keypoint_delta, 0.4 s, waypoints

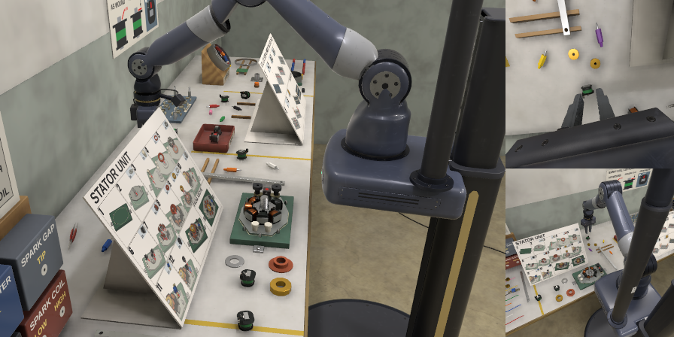R -262 571 1237, -1 100 -1, 7 -1 -100, 25. Base. Camera 1483, 1 46 89, 100 -2 0

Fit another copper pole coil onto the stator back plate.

R498501498500500501500501501 B553546500
